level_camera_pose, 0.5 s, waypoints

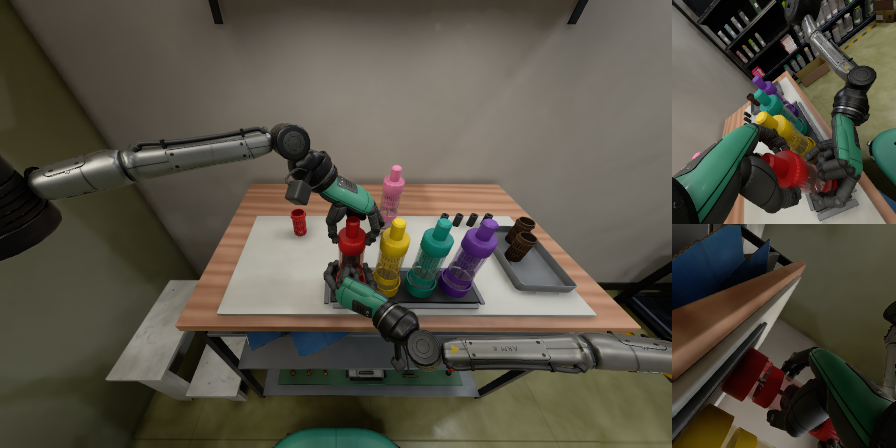R 35 424 321, 0 12 99, -100 1 0, 50, tips 15 15 125, 23 80 125, 6 80 125, -10 43 56, -22 41 51. L 34 327 323, 0 100 0, -100 0 -5, 51, tips 15 -14 124, 24 -78 125, 7 -81 125, -10 -41 62, -21 -40 55. Base. Head 0 38. Camera 521, 0 67 75, 100 0 0
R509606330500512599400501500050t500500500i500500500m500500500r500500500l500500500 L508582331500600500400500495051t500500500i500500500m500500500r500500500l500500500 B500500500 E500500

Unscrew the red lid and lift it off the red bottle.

R509606331500512599400501500035t504544484i498477495m499478493r500499500 L509582331499600500442500418037t501492499i499504500m500506499r500500496l500500497
